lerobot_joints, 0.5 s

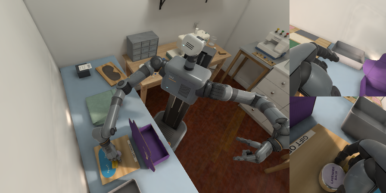R joints 60 33 -50 59 94 -65 -38, 677 -96 24, -16 6 -99, 43 90 -1, 50, tips 17 1 123, 28 91 125, 6 43 75, -13 40 67. L joints -55 61 79 120 134 -71 25, 340 445 345, 14 -79 -60, -98 -18 0, 71, tips 17 13 122, 29 -105 124, 6 -44 75, -13 -40 67. Torso joints 603. Base. Camera 842 189 1046, -53 -34 -78, -60 80 6
{"right_j1.pos": 59.8, "right_j2.pos": 33.3, "right_j3.pos": -50.2, "right_j4.pos": 59.0, "right_j5.pos": 93.6, "right_j6.pos": -64.6, "right_j7.pos": -37.7, "right_grip.pos": 52, "right_thumb_x.pos": 16.8, "right_thumb_y.pos": 1.2, "right_thumb_z.pos": 123.2, "right_index_x.pos": 27.6, "right_index_y.pos": 91.4, "right_index_z.pos": 124.9, "right_middle_x.pos": 5.6, "right_middle_y.pos": 43.5, "right_middle_z.pos": 75.1, "right_ring_x.pos": -13.1, "right_ring_y.pos": 40.3, "right_ring_z.pos": 66.6, "left_j1.pos": -54.7, "left_j2.pos": 61.3, "left_j3.pos": 78.8, "left_j4.pos": 119.9, "left_j5.pos": 134.3, "left_j6.pos": -71.3, "left_j7.pos": 24.7, "left_grip.pos": 74, "left_thumb_x.pos": 16.9, "left_thumb_y.pos": 12.9, "left_thumb_z.pos": 121.9, "left_index_x.pos": 29.0, "left_index_y.pos": -104.9, "left_index_z.pos": 123.5, "left_middle_x.pos": 5.6, "left_middle_y.pos": -43.9, "left_middle_z.pos": 75.1, "left_ring_x.pos": -13.1, "left_ring_y.pos": -40.3, "left_ring_z.pos": 67.0, "t1.pos": 602.8, "forward.pos": 0.0, "left.pos": 0.0, "turn_left.pos": 0.0}

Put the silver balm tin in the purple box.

{"right_j1.pos": 59.7, "right_j2.pos": 33.7, "right_j3.pos": -50.1, "right_j4.pos": 59.5, "right_j5.pos": 93.7, "right_j6.pos": -64.7, "right_j7.pos": -37.6, "right_grip.pos": 45, "right_thumb_x.pos": 16.8, "right_thumb_y.pos": 8.1, "right_thumb_z.pos": 123.3, "right_index_x.pos": 27.1, "right_index_y.pos": 85.5, "right_index_z.pos": 124.9, "right_middle_x.pos": 5.6, "right_middle_y.pos": 43.5, "right_middle_z.pos": 75.2, "right_ring_x.pos": -13.1, "right_ring_y.pos": 40.5, "right_ring_z.pos": 67.5, "left_j1.pos": -54.7, "left_j2.pos": 61.3, "left_j3.pos": 78.8, "left_j4.pos": 119.9, "left_j5.pos": 134.3, "left_j6.pos": -71.3, "left_j7.pos": 24.7, "left_grip.pos": 73, "left_thumb_x.pos": 16.8, "left_thumb_y.pos": 12.6, "left_thumb_z.pos": 122.0, "left_index_x.pos": 29.1, "left_index_y.pos": -104.9, "left_index_z.pos": 123.5, "left_middle_x.pos": 5.6, "left_middle_y.pos": -44.0, "left_middle_z.pos": 75.1, "left_ring_x.pos": -13.0, "left_ring_y.pos": -39.8, "left_ring_z.pos": 67.1, "t1.pos": 602.8, "forward.pos": 0.0, "left.pos": 0.0, "turn_left.pos": 0.0}
